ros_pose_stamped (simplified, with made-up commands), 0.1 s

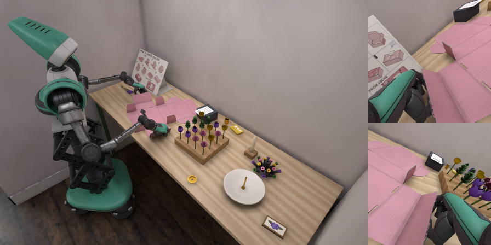R 491 -268 37, 1 16 -99, 100 -2 1, 6, tips 17 32 106, 18 62 108, 6 43 74, -9 40 66, -21 39 59. L 497 246 36, 1 -15 -99, -100 1 -1, 6, tips 17 -32 106, 18 -63 108, 7 -43 74, -10 -40 66, -22 -39 60. Base. Camera 201 -1302 1026, 31 70 -64, 91 -41 -1
right_pose: {position: {x: 0.4906, y: -0.2685, z: 0.0374}, orientation: {x: -0.711, y: -0.698, z: -0.061, w: 0.054}}
right_gripper: {position: 0.0061}
right_thumb: {thumb_x: 0.0173, thumb_y: 0.0317, thumb_z: 0.1057}
right_index: {index_x: 0.0178, index_y: 0.0624, index_z: 0.1077}
right_middle: {middle_x: 0.0063, middle_y: 0.0432, middle_z: 0.0741}
right_ring: {ring_x: -0.0095, ring_y: 0.0398, ring_z: 0.0662}
right_little: {little_x: -0.0212, little_y: 0.0391, little_z: 0.0595}
left_pose: {position: {x: 0.4966, y: 0.2455, z: 0.0361}, orientation: {x: 0.702, y: -0.708, z: 0.055, w: 0.050}}
left_gripper: {position: 0.0064}
left_thumb: {thumb_x: 0.0172, thumb_y: -0.0317, thumb_z: 0.1062}
left_index: {index_x: 0.0177, index_y: -0.0630, index_z: 0.1077}
left_middle: {middle_x: 0.0066, middle_y: -0.0432, middle_z: 0.0744}
left_ring: {ring_x: -0.0100, ring_y: -0.0396, ring_z: 0.0657}
left_little: {little_x: -0.0216, little_y: -0.0392, little_z: 0.0598}
base: {forward: 0.0000, left: 0.0000, turn_left: 0.000}

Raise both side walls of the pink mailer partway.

right_pose: {position: {x: 0.4902, y: -0.2420, z: 0.0279}, orientation: {x: -0.713, y: -0.699, z: -0.040, w: 0.036}}
right_gripper: {position: 0.0057}
right_thumb: {thumb_x: 0.0182, thumb_y: 0.0317, thumb_z: 0.1059}
right_index: {index_x: 0.0179, index_y: 0.0623, index_z: 0.1076}
right_middle: {middle_x: 0.0062, middle_y: 0.0434, middle_z: 0.0733}
right_ring: {ring_x: -0.0095, ring_y: 0.0399, ring_z: 0.0654}
right_little: {little_x: -0.0209, little_y: 0.0389, little_z: 0.0594}
left_pose: {position: {x: 0.4957, y: 0.2186, z: 0.0267}, orientation: {x: 0.700, y: -0.712, z: 0.033, w: 0.031}}
left_gripper: {position: 0.0058}
left_thumb: {thumb_x: 0.0178, thumb_y: -0.0316, thumb_z: 0.1060}
left_index: {index_x: 0.0177, index_y: -0.0618, index_z: 0.1077}
left_middle: {middle_x: 0.0066, middle_y: -0.0430, middle_z: 0.0741}
left_ring: {ring_x: -0.0100, ring_y: -0.0397, ring_z: 0.0658}
left_little: {little_x: -0.0212, little_y: -0.0390, little_z: 0.0592}
